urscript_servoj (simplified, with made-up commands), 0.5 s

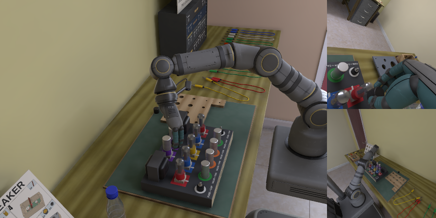R joints -14 41 25 54 21 88 -90, 442 306 181, 0 -1 -100, -54 84 0, 15, tips 13 24 104, 18 51 105, 3 53 106. Torso joints 459. Base. Camera 194 988 781, 32 -77 -55, -94 -35 -5
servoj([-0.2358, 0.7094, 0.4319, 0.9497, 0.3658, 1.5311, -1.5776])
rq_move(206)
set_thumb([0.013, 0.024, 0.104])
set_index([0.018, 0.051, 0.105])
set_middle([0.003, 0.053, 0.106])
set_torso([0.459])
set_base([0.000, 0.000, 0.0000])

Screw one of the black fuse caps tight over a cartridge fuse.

servoj([-0.3343, 0.7145, 0.5228, 1.1753, 0.2959, 1.4785, -1.8318])
rq_move(253)
set_thumb([0.014, 0.034, 0.101])
set_index([0.017, 0.045, 0.103])
set_middle([0.003, 0.049, 0.104])
set_base([0.000, 0.000, -0.0001])
